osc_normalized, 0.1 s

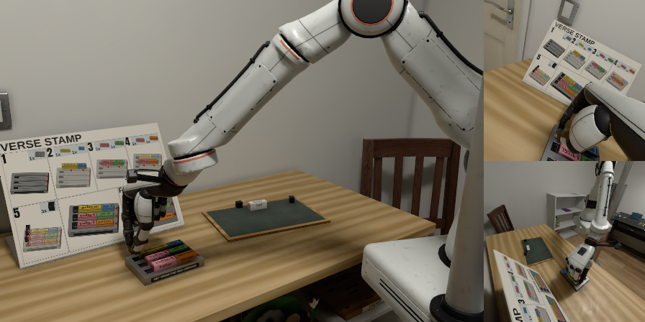R 434 614 65, 0 21 -98, 93 37 8, 3, tips 21 49 176, 23 83 178, 10 64 89, -14 61 80, -31 60 72. Camera -533 620 548, 92 -24 -29, -25 -97 2

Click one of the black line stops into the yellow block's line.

[0.004, -0.004, -0.009, 0.005, -0.003, 0.000, 1.00, 0.000, 0.000, 0.000, 0.000, 0.000, 0.000, 0.000, 0.000, 0.000, 0.000, 0.000, 0.000, 0.000, 0.000, 0.000]
